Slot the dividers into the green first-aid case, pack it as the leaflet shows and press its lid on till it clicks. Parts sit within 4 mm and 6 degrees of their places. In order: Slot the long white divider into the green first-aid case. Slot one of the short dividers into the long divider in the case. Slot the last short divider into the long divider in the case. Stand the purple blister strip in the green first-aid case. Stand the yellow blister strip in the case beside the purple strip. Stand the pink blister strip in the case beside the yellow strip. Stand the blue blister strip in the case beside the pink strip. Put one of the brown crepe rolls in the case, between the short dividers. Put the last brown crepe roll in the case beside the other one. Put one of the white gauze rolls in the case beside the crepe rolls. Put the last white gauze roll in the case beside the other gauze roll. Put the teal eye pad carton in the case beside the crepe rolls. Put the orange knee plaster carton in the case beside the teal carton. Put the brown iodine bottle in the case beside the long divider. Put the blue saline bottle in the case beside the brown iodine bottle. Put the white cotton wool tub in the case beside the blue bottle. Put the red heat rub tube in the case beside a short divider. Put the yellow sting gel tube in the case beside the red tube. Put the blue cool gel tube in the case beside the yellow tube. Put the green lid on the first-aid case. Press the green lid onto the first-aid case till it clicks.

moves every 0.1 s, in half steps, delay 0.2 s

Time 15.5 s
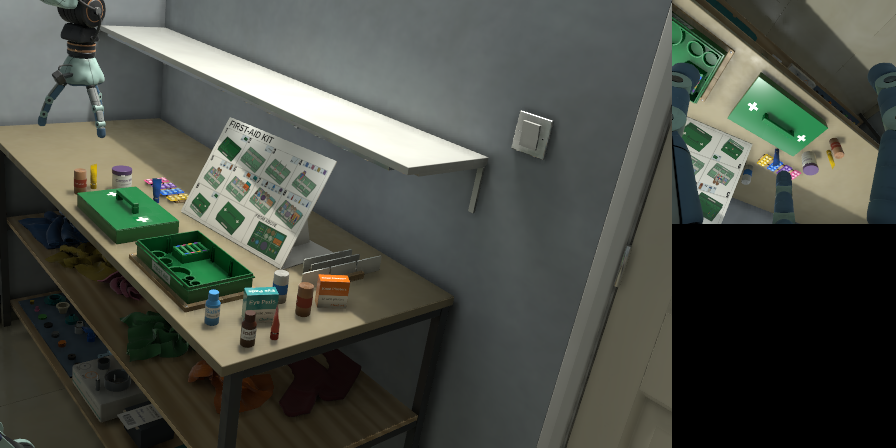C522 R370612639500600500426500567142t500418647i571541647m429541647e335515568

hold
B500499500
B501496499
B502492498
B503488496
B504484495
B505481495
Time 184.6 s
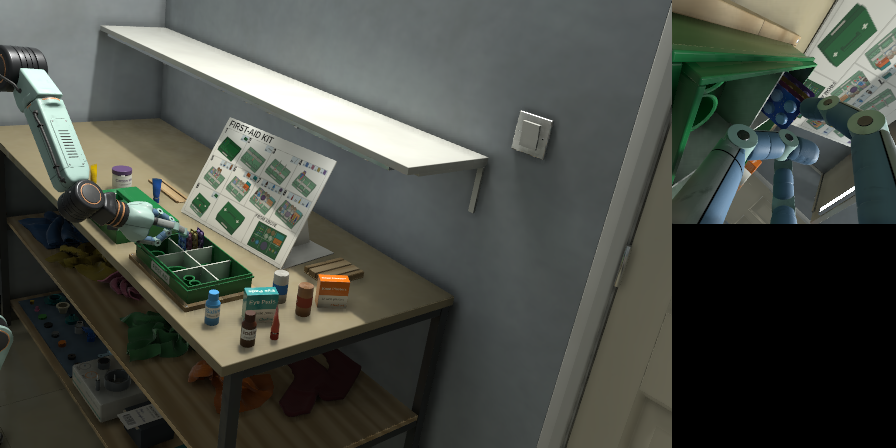C522 R428671635572543555532410529033t500521619i521513647m477513648e333589645

hold
Rt500500502i502501500
hold
hold
Rt500500499
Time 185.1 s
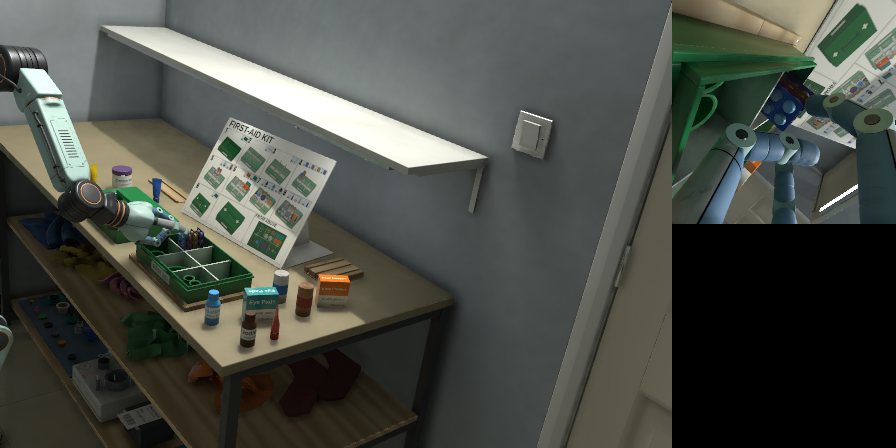C522 R428671635572543555532410529038t500522619i526515647m474515647e333589645

hold
R500496500
R500472500
R500446500t500500501
R500438500
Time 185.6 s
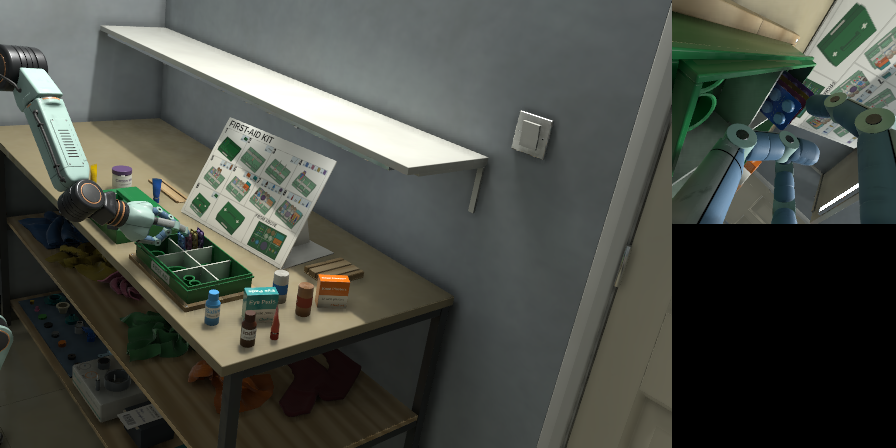C522 R428669635572543555532410529038t500522618i526515647m474515647e332587646

R500448500
R500470498t500500499
hold
hold
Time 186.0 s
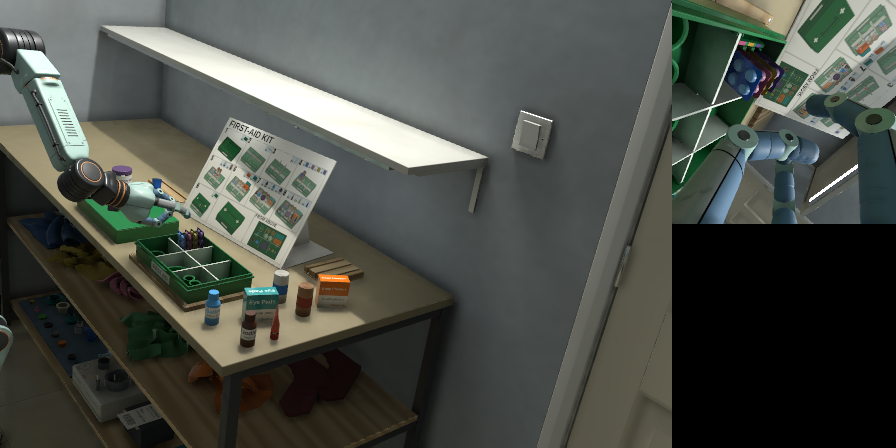C522 R428658635572544555532410529038t500522619i526515647m474515647e331580647

hold
Rt500500501
B500499500
B500497500
Rt500500499 B500494500
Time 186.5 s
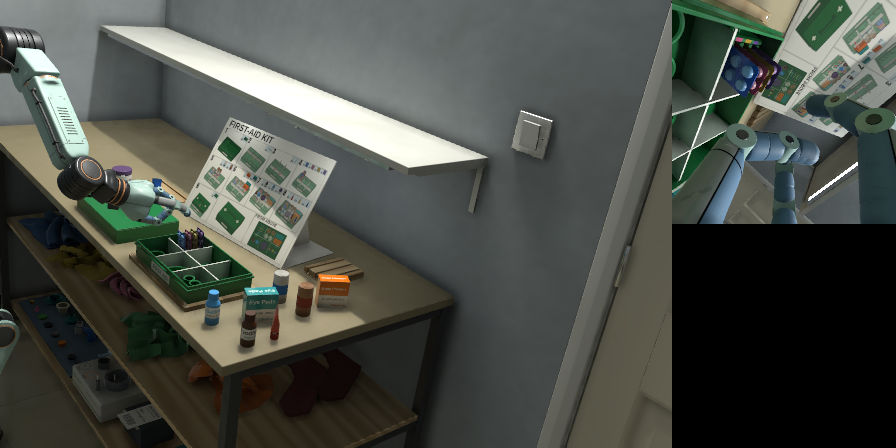C522 R428658635572544555532410529038t500522619i526515647m474515647e331580647

B500491500
B500489500
B500488500
Rt500500501 B500485500
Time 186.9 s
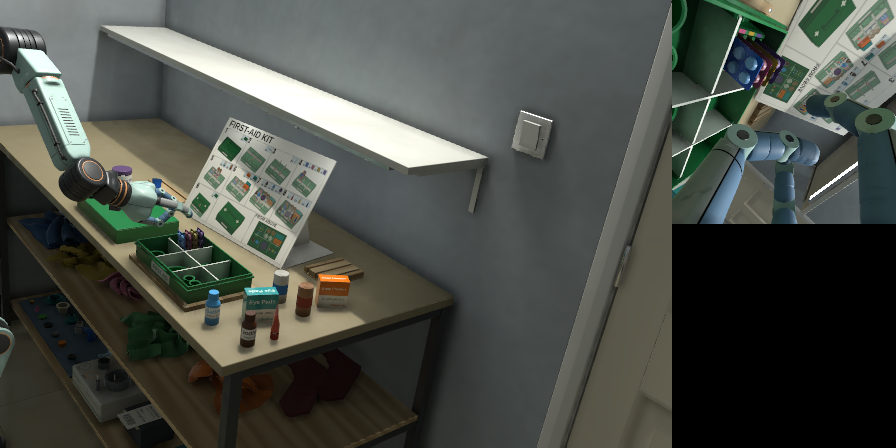C522 R430658632572544555532410529038t500522618i526515647m474515647e333580644

Rt500500502 B500483500
B500481500
Rt500500499 B500479500
Rt500499500 B500477500
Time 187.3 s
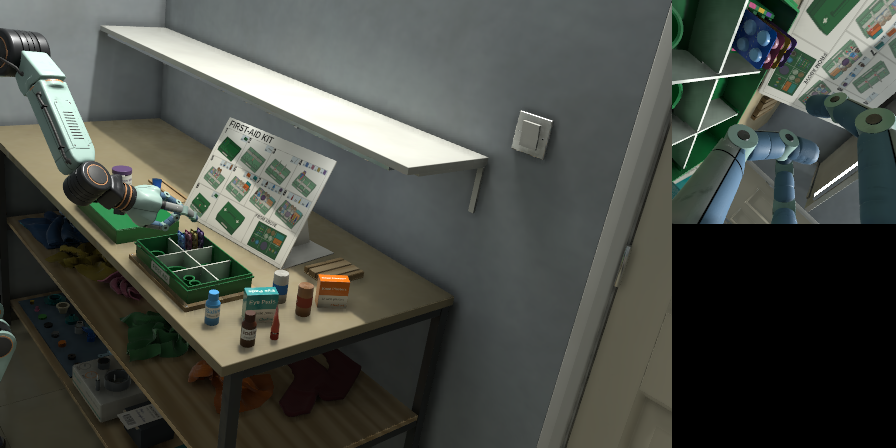C522 R434658628572544555532410529038t500522620i526515647m474515647e336580640

Rt500499499 B500475501
B500473501
B500471500
Rt500500501 B500470500
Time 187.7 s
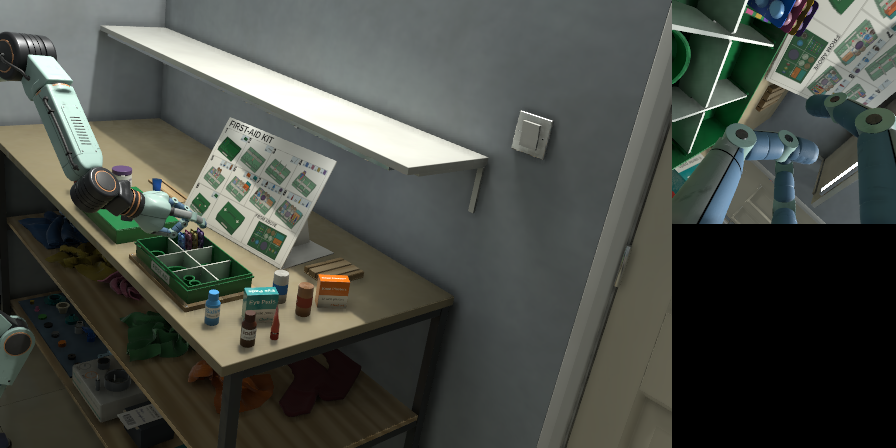C522 R440658620571544555532410529038t500521619i526515647m474515647e342580632

B501468500
Rt500501498 B501467500
Rt500500499 B500465500
Rt500500499 B500465500
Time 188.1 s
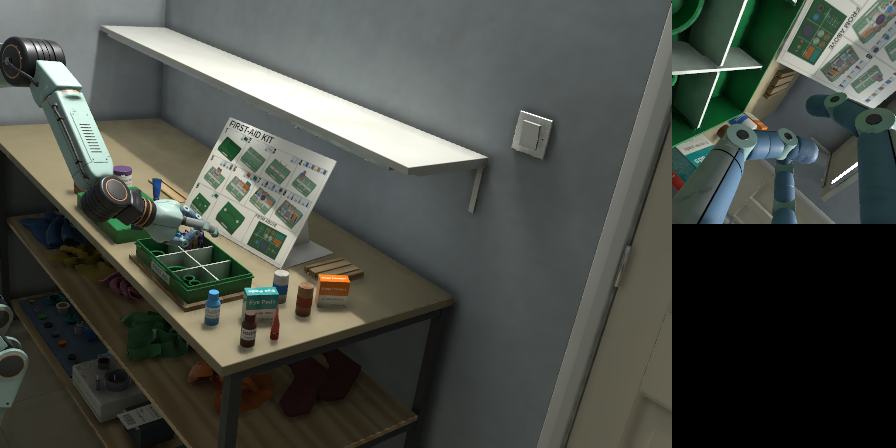C522 R450658608571544555532410529038t500521619i526515647m474515647e353580620

B500464500
B500463500
Rt500500502 B500461501
Rt500500501 B500460501
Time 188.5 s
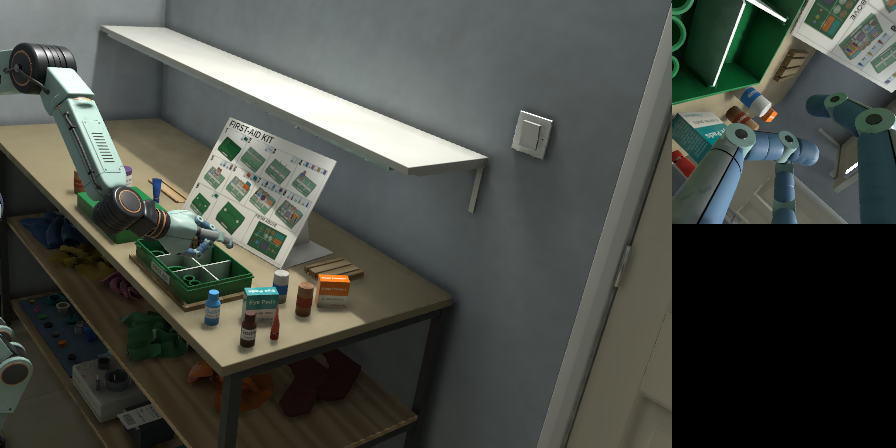C522 R459658597571544555532410529038t500521618i526515647m474515647e360580610

Rt500501498 B500461500
Rt500500499 B500461500
Rt500500499 B500460500
B500460500
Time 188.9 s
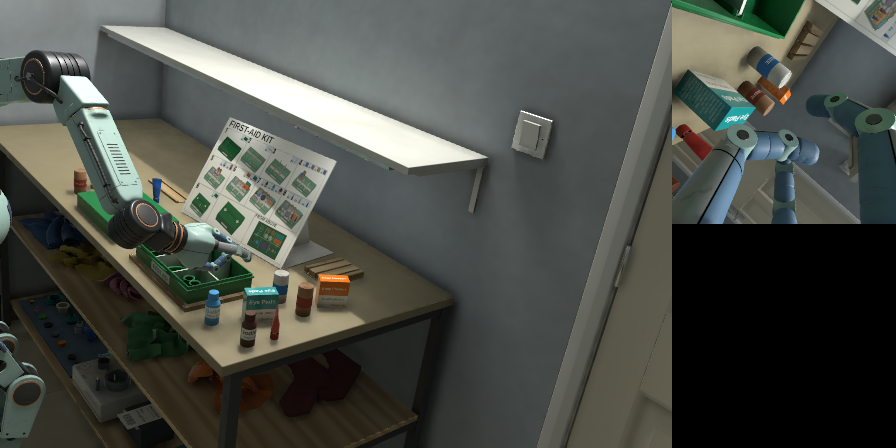C522 R471658582571544555532410529038t500522617i526515647m474515647e374580594

Rt500500501 B500460500
Rt500500502 B501460501
B501460501
Rt500500499 B500461500
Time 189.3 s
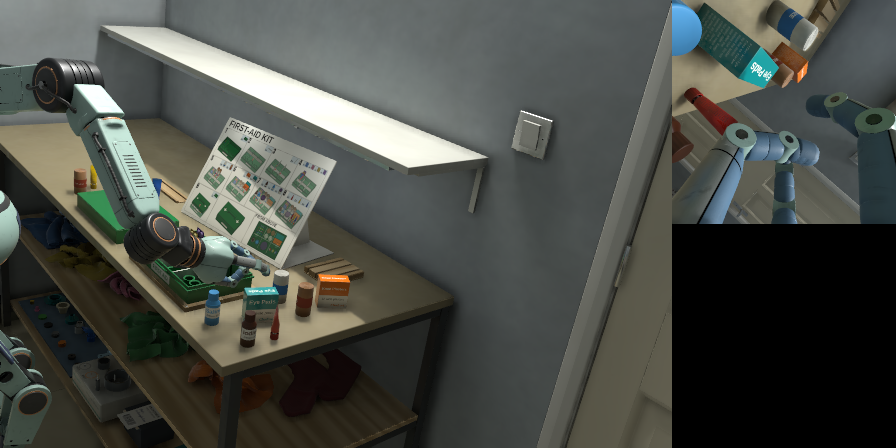C522 R481658570571544555532410529038t500521618i526515647m474515647e382580584

Rt500500499 B500461500
Rt500500499 B500462500
B500463500
Rt500500501 B500464500
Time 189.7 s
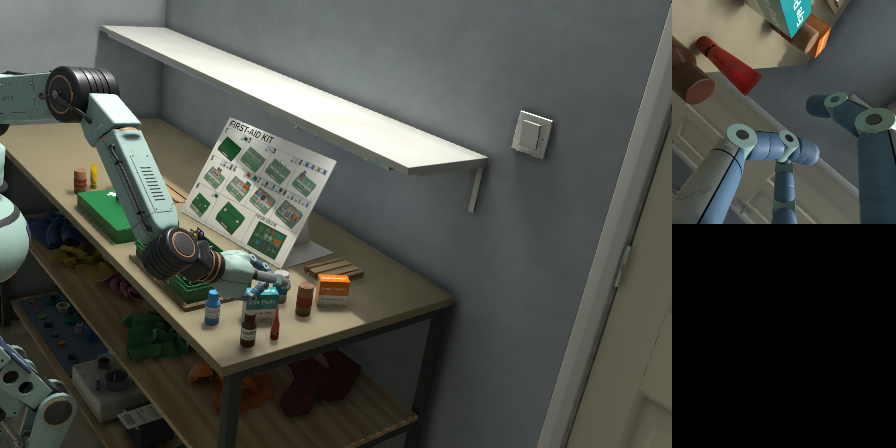C522 R492658557571544555532410529038t500521618i526515647m474515647e394580570

B500465500
B500467500
Rt500500499 B500468501
B500469501
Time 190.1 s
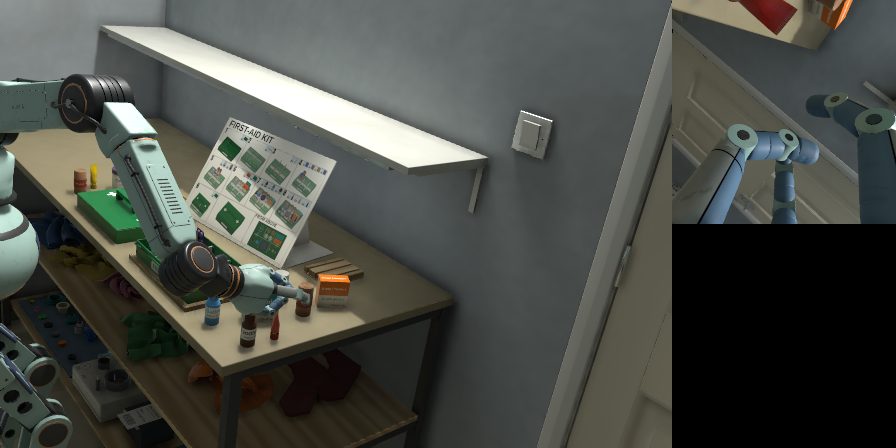C522 R503658544571544555532410529038t500521619i526515647m474515647e406580555

Rt500500499 B500470500
B500472500
Rt500500501 B500474500
Rt500500502 B500476500
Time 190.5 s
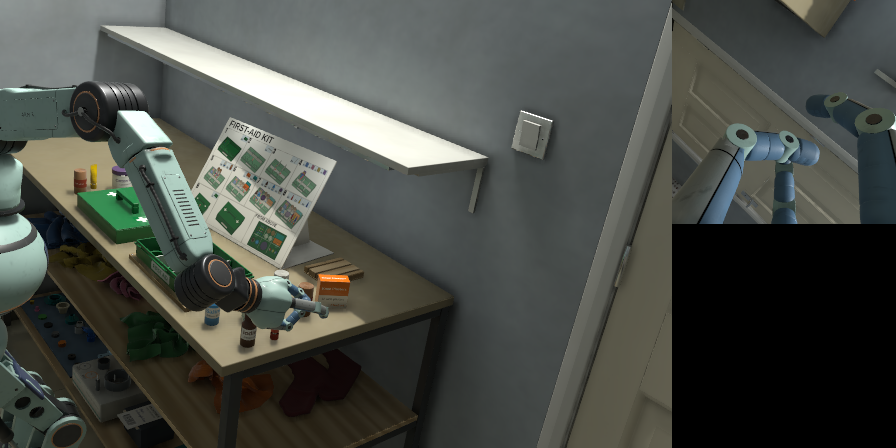C522 R512658534571544555532410529038t500522618i526515647m474515647e414580545

B500478500
Rt500500499 B500480500
Rt500499499 B500482500
Rt500500499 B501484500
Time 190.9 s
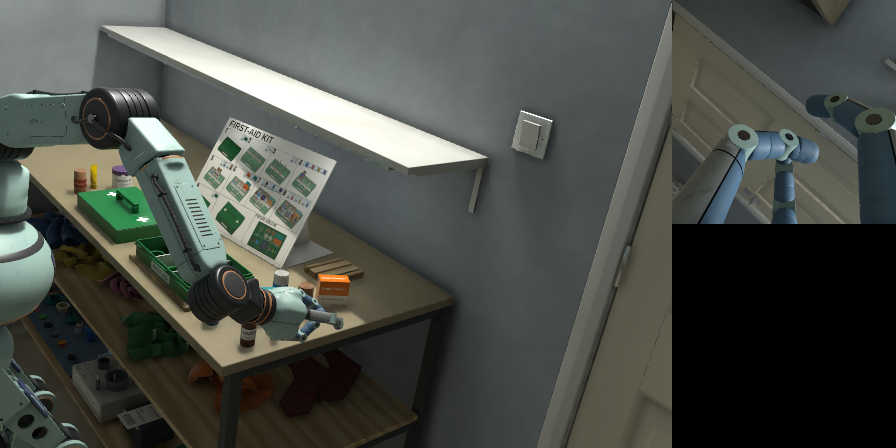C522 R518658526571544555532410530038t500522619i526515647m474515647e420580538

B501486500
Rt500500501 B500489500
B500491500
B500493500
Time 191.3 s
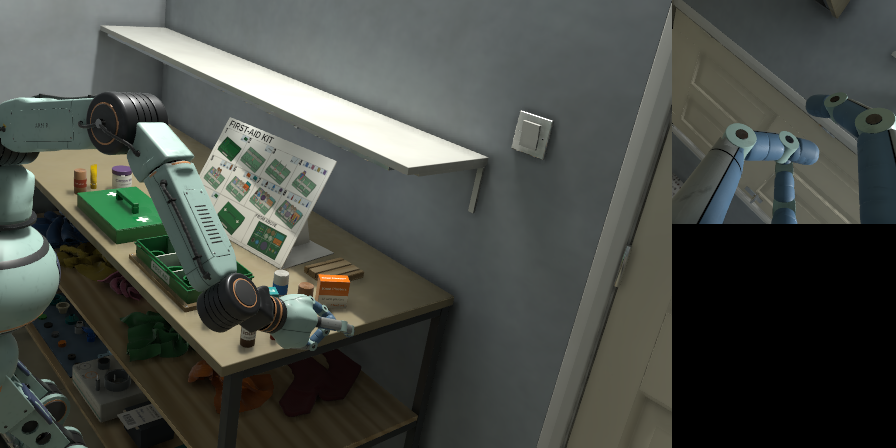C522 R522658522571544555532410530038t500521619i526515647m474515647e425580533

Rt500500499 B500495500
hold
Rt500500499
hold
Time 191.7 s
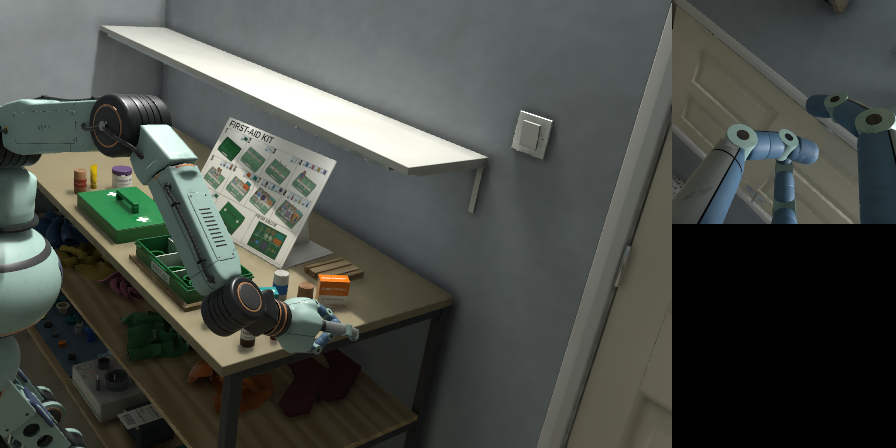C522 R523658520571544555532410529038t500521618i526515647m474515647e426580531

Rt500500501
hold
hold
Rt500500499
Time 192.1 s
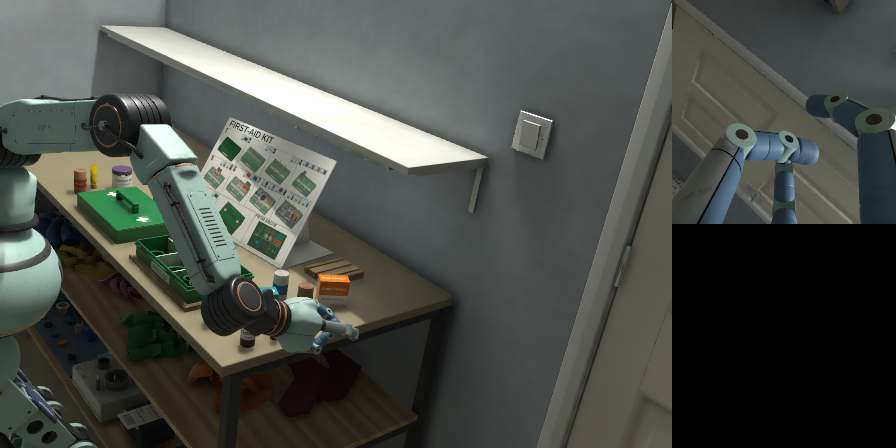C522 R523658520571544555532410530038t500521619i526515647m474515647e426580531

hold
Rt500500499
hold
Rt500494507i495497500m505497500
R487494515498498504500t500461526i502501500m498501500
R469484536497492508500t500451527
R447482560495486516500t500462517
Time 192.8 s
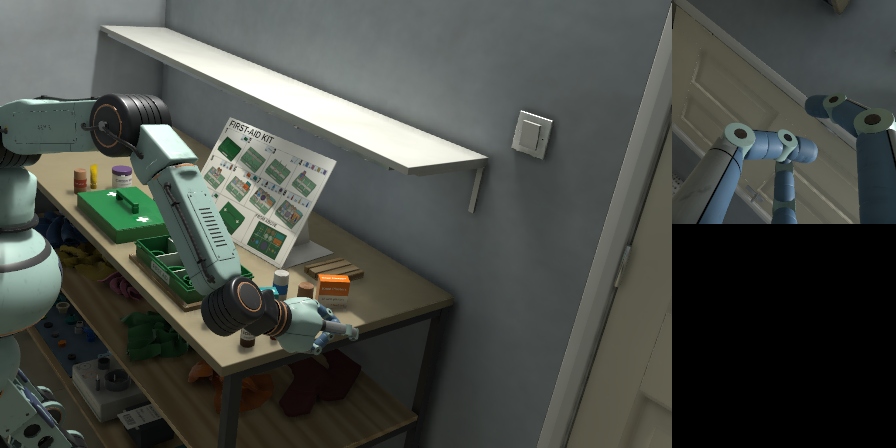C522 R522658521570545555533411530028t500510629i524514647m476514647e426578532

R429488583494482522500t500480505
R418494596494480524500
R412496601492476523500
R412498599492474523500t500498500
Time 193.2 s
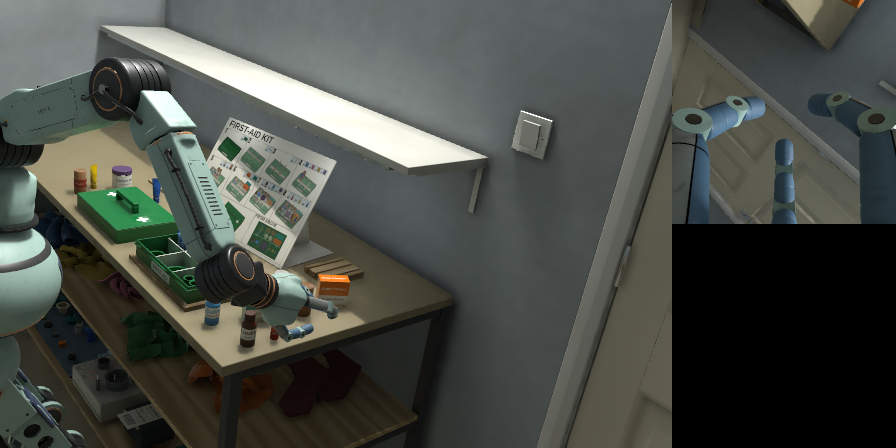C522 R508655538557556560541417538046t500471646i528516647m473516647e423562541

R411498603492472523500t500498500
R411498603490470521500
R412498601488468521500
R412498601488464519500
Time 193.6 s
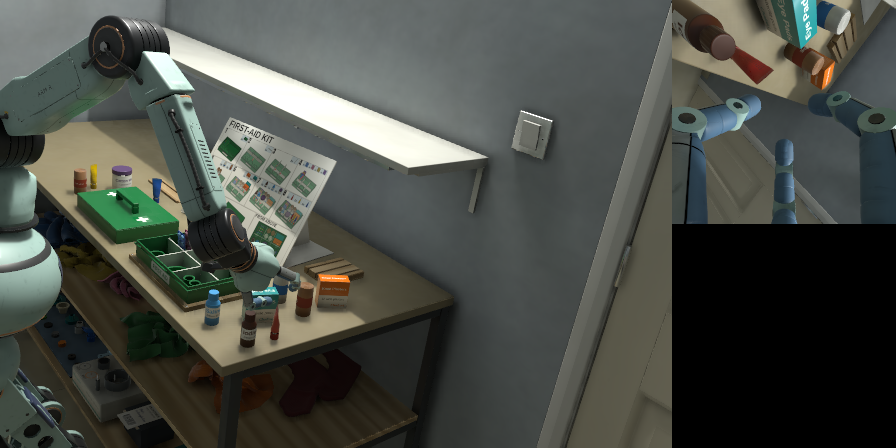C522 R488656560536567565545427551048t500468646i528516647m473516647e419549553

R414498601489462517500
R414498601489460515500
R416498602489458513500
R413498603489454511500
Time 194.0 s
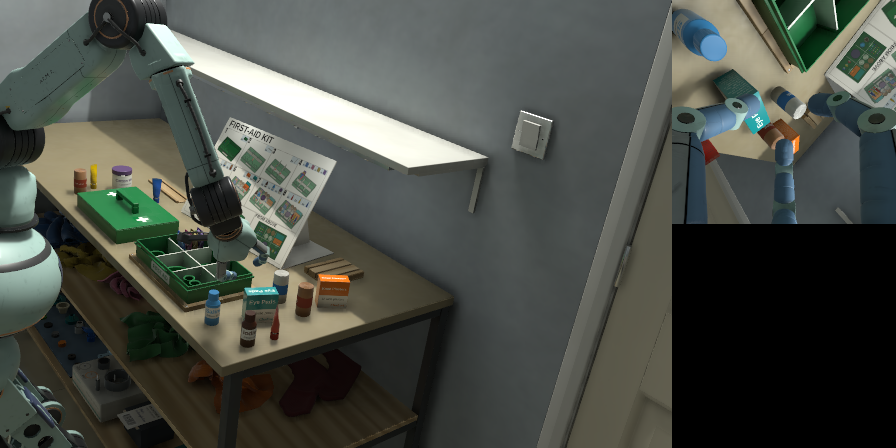C522 R468656582510576564537438569048t500468646i528516647m472516647e414540566

R413498603487452507500
R413498603488448505500
R414498601488446503500
R413498603488442501500
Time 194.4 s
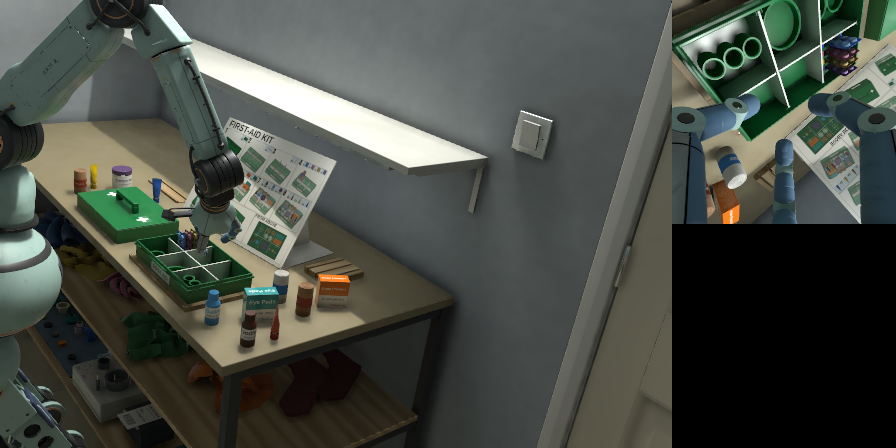C522 R451656601487581557517446582048t500468646i528516647m472516647e410535577

R413498603490440499500
R413498603492438499500
R411498603492436497500
R414500601496438496500
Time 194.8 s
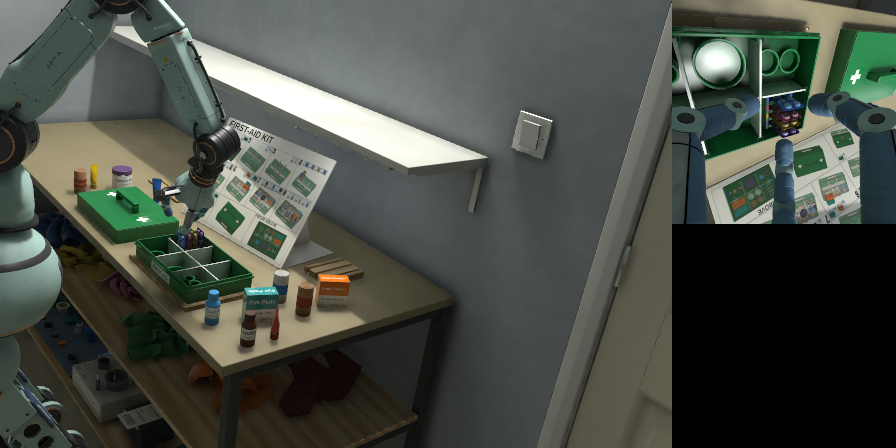C522 R431656623466586538479453586048t500468646i528516647m472516647e404531593

R411500605498436494500
R411500605501436490500
R413498603503436488500
R409498603505436488500
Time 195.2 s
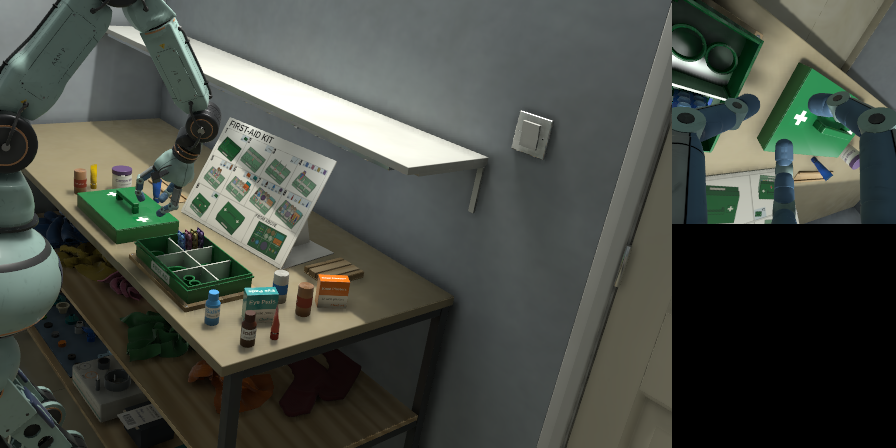C522 R411656645457589515439459568048t500468646i528516647m472516647e396530608

R409500605505436486500
R411500603505438486500
R409500603507438487500
R409500603509442487500
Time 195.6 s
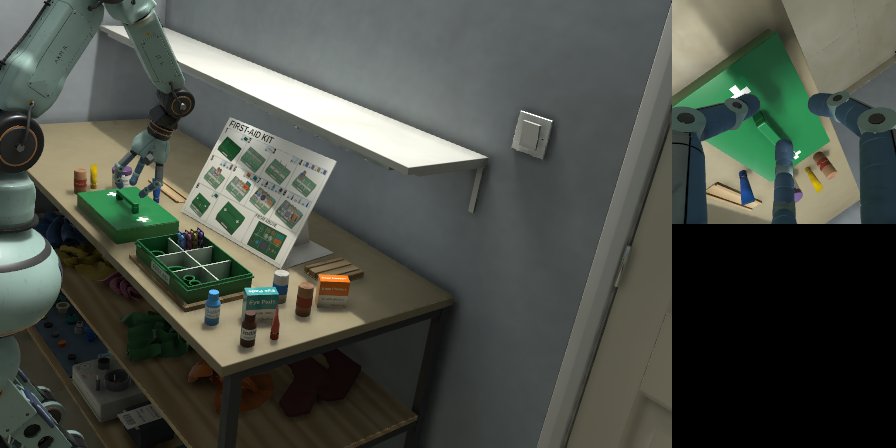C522 R389655670465594495409467524048t500468646i528516647m472516647e383531624

R407500603511444487500
R410500601513450487500
R410500601515452487500
R412500597515454485500
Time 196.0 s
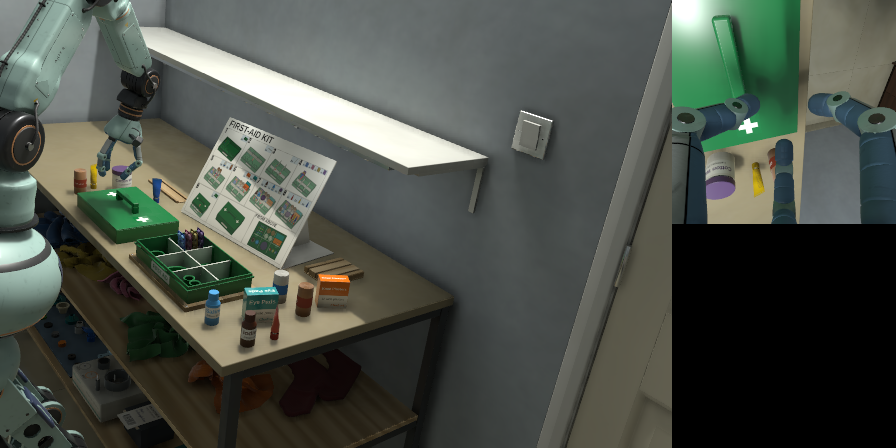C522 R369655692479597490404478481048t500468646i528516647m472516647e371535637

R412502595517456483500
R416508592515460485500
R425514582513464487500
R447524560509474489500
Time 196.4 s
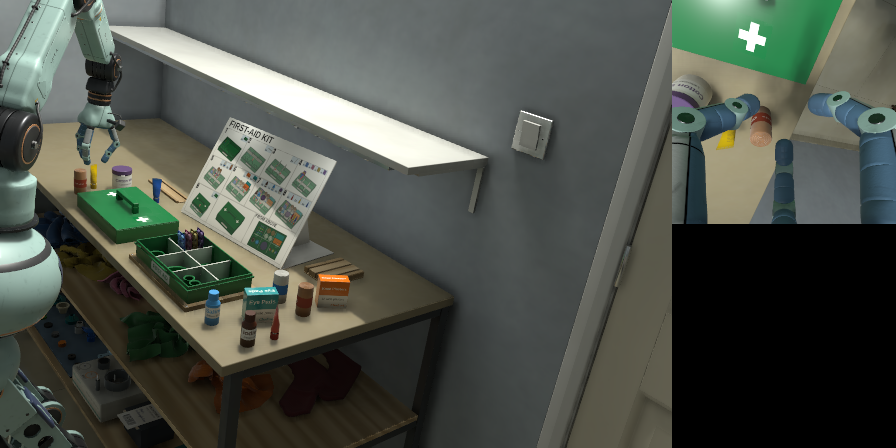C522 R350656713494600496415493449048t500468646i528516647m472516647e358542647

R471532534507484493500
R491526513
R500512504
hold
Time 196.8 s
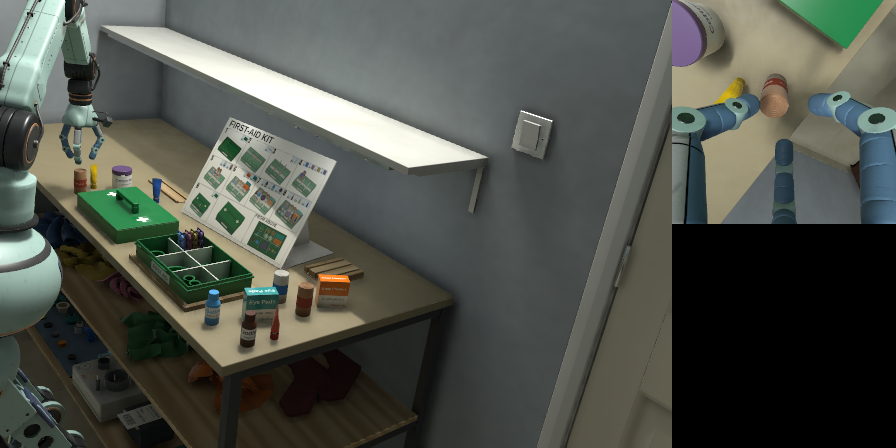C522 R343661722500600500422500437048t500468646i528516647m472516647e352548653

hold
R497504510
R494506520
R495506516
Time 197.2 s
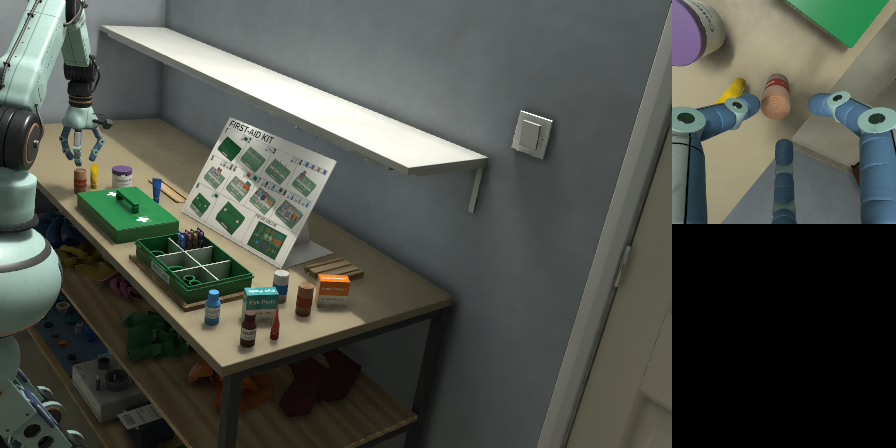C522 R343662723500600500422500437048t500468646i528516647m472516647e352549654

R498504506
R500520500
R500538500
R500544500
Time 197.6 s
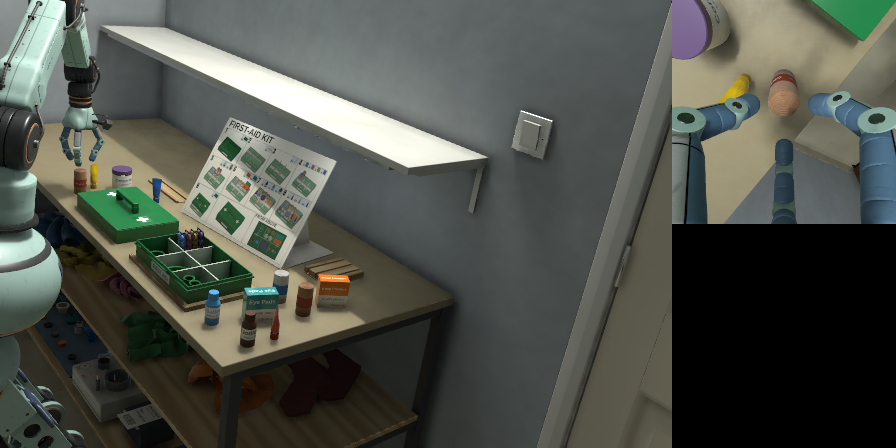C522 R342664725500600500422500437048t500468646i528516647m472516647e352552656

R500538500
R500522500
hold
hold
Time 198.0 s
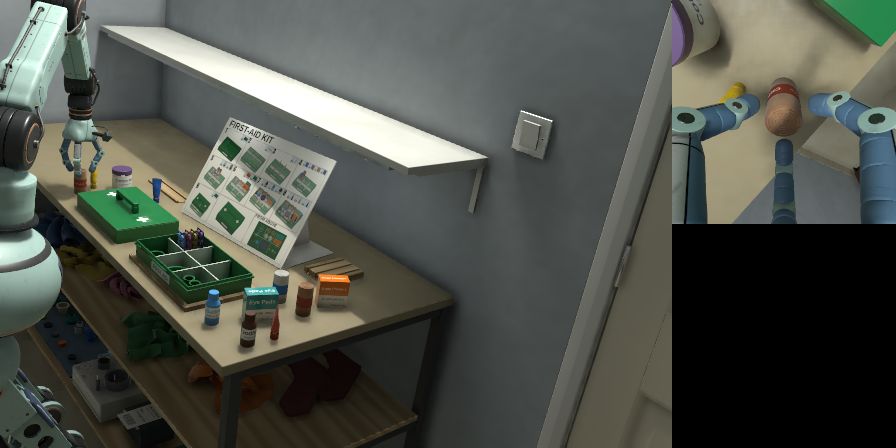C522 R342672725500600500422500437048t500468646i528516647m472516647e351555658

Rt500505500i495497500m505497499
hold
Rt500505500i495497500m505497500
Rt500505500i495497500m504497500
Rt500505500i495497500m504497500
